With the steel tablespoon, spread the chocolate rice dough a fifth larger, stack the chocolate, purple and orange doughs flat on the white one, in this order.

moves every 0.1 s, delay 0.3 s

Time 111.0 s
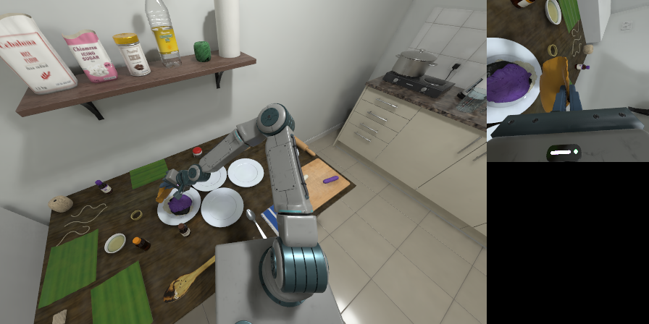C549 R405657354415553505447415503006e525571358

R517520499
R523518498
R526516499e519512506
R525516499
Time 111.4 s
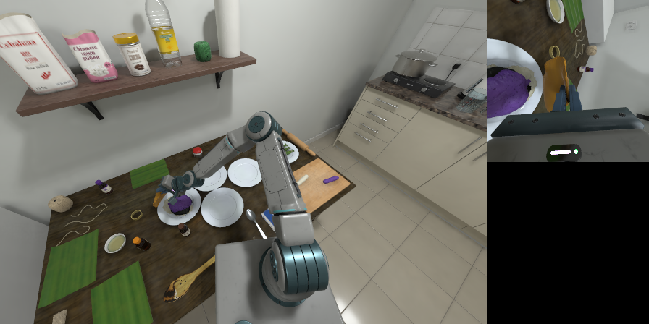C549 R400666352415553505447415503006e519579360

R523518498
R521520498
R519520499
R517520500
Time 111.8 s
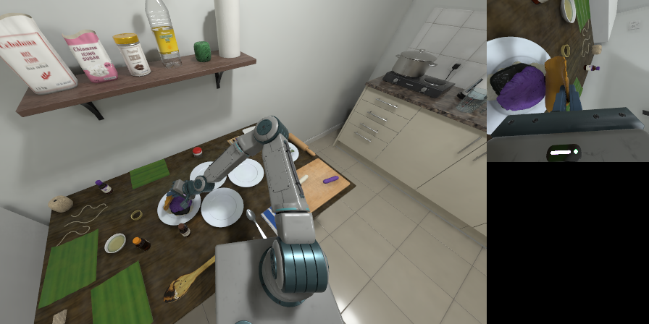C549 R411675352415553506447415503006e528586363

R515520499
R513518499
R512516499
R508510500
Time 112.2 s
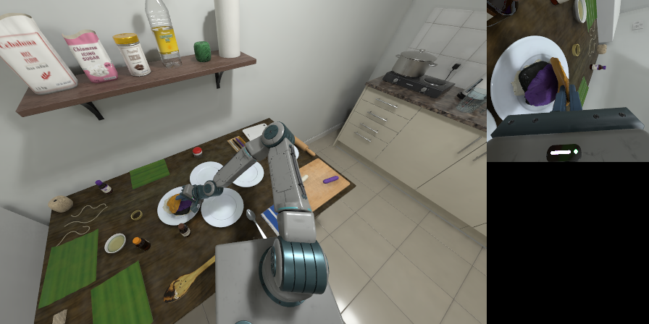C549 R418683351415553505447415503006e533593365

R503504500
hold
hold
R500500500500500500514
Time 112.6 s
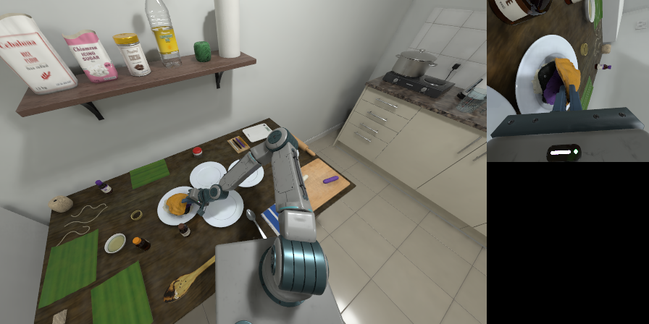C549 R423689351415553505447415503006e538599366

hold
hold
hold
hold
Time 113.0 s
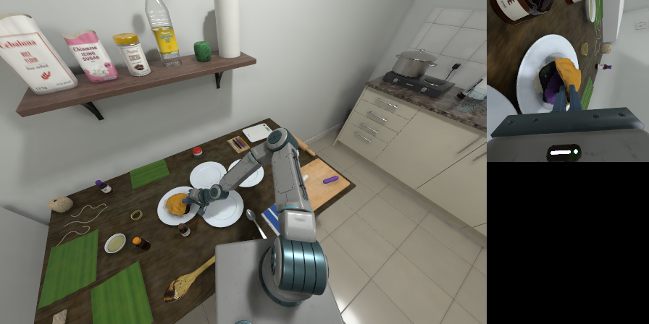C549 R423689351415553505447415503010e538599366

hold
R510496499
R520492499
R526487499
R525482498
R522474497
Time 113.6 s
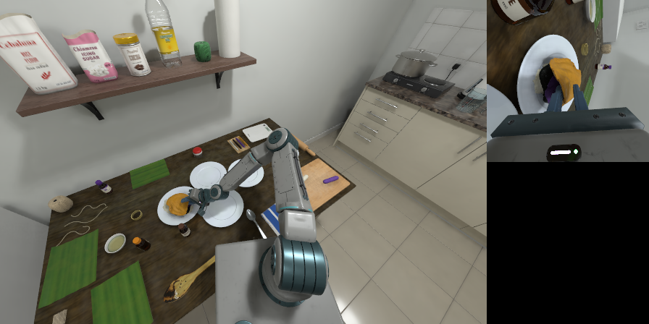C549 R426688351415553505447415503020e542597365

R518468498
R510477499
hold
R500500500
